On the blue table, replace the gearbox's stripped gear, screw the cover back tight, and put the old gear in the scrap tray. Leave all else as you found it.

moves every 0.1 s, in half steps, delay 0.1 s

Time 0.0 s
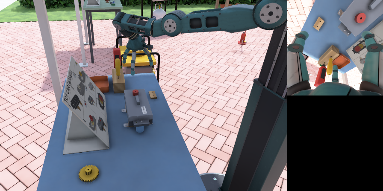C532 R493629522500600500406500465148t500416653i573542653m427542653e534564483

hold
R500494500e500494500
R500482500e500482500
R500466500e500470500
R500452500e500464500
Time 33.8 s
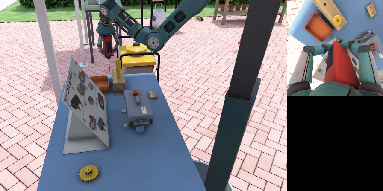C532 R455617545501600500543499410036t500481650i526515651m474515651e517589508

R524502604502526500500
R532514598502526502500
R533528586502522502500
R523544557502516500500
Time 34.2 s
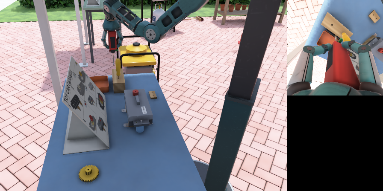C532 R459619568501600499524499403036t500481650i526515651m474515651e517584519

R510550527502508500500
R504532506
R502510500
hold
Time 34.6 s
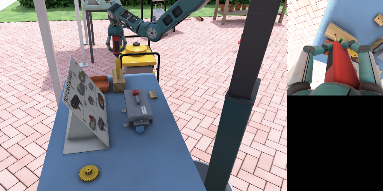C532 R463628576501600500517499401036t500481650i526515651m474515651e519584522

R502498498500502502500
hold
R500498498500500500500
hold
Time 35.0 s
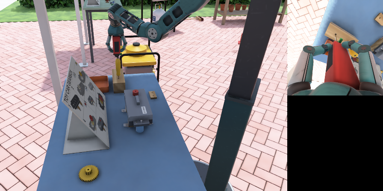C532 R463628576499600500516500401036t500481650i526515651m474515651e519584522

hold
hold
hold
R500508504496500500500
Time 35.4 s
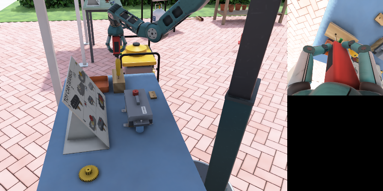C532 R463628576500600500516500401036t500481650i526515651m474515651e519584522

R500518506494500498500
R500522506494500500500
R498520504
R500520500
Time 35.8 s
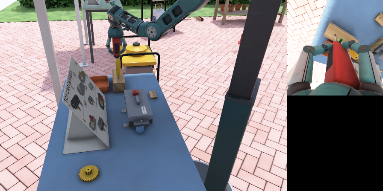C532 R463631577501600497516497401036t500481650i526515651m474515651e518583524

R500520498
R502512498
hold
hold
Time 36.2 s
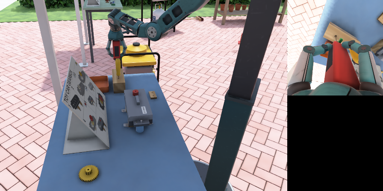C532 R462636577500600496516496401036t500481650i526515651m474515651e519583524

hold
R500522500
R500544500
R502562496498500498500
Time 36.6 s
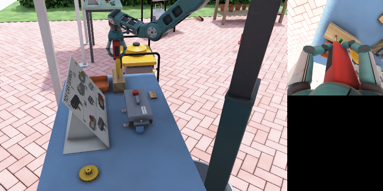C532 R462636578499600497516497401036t500481650i525515651m474515651e519583524

R504580492
R496560502
R496522502
R502502498
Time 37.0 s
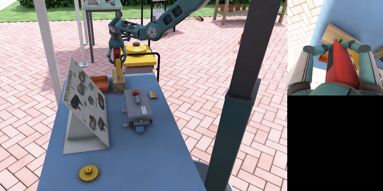C532 R462649577501600496516496401036t500482650i526515651m474515651e519583524

hold
hold
hold
hold
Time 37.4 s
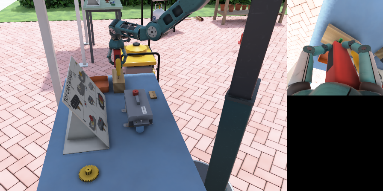C532 R463649577500600497516497401036t500482650i526515651m474515651e518583524

hold
R500498498t500512494i482489492m518490492
Rt500500499i499500500m501500500
Rt500499500i501500500m499500500
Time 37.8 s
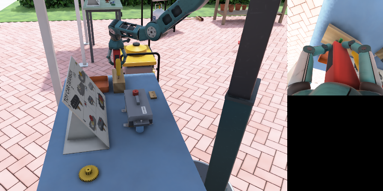C532 R462650577501600496516496401036t500481650i526515651m474515651e518583524

Rt500499500i501501500m499500500
Rt500499500i501501500m499500500
Rt500498500i501501500m499501500
R502500500t500486501i507504500m493504500
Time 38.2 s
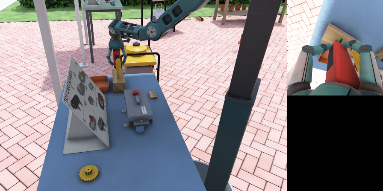C532 R462649577500600496516496401042t500479651i529517652m471517652e518583524

Rt500483501i510506500m491505500
Rt500486501i507504500m494504500
Rt500493501i502501500m498501500
Ri498499500m502499500
